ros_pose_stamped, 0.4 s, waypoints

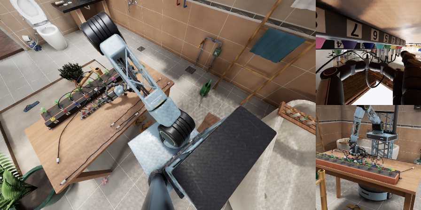R 704 182 91, 58 78 -23, -80 60 0, 6, tips 0 -18 158, 30 98 176, 0 11 158, -30 95 177. Base. Camera -8 163 829, 39 -30 -87, -61 -79 0
pose: {position: {x: 0.7044, y: 0.1822, z: 0.0909}, orientation: {x: -0.351, y: 0.700, z: 0.277, w: 0.556}}
gripper: {position: 0.0061}
thumb: {thumb_x: 0.0000, thumb_y: -0.0184, thumb_z: 0.1575}
index: {index_x: 0.0303, index_y: 0.0975, index_z: 0.1756}
middle: {middle_x: 0.0000, middle_y: 0.0110, middle_z: 0.1580}
ring: {ring_x: -0.0303, ring_y: 0.0946, ring_z: 0.1767}
base: {forward: 0.0000, left: 0.0000, turn_left: 0.000}

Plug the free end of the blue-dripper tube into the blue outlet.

pose: {position: {x: 0.7036, y: 0.1829, z: 0.0837}, orientation: {x: -0.351, y: 0.701, z: 0.278, w: 0.555}}
gripper: {position: 0.0000}
thumb: {thumb_x: 0.0000, thumb_y: 0.0036, thumb_z: 0.1425}
index: {index_x: 0.0303, index_y: 0.0944, index_z: 0.1758}
middle: {middle_x: 0.0000, middle_y: -0.0220, middle_z: 0.1304}
ring: {ring_x: -0.0303, ring_y: 0.0952, ring_z: 0.1761}
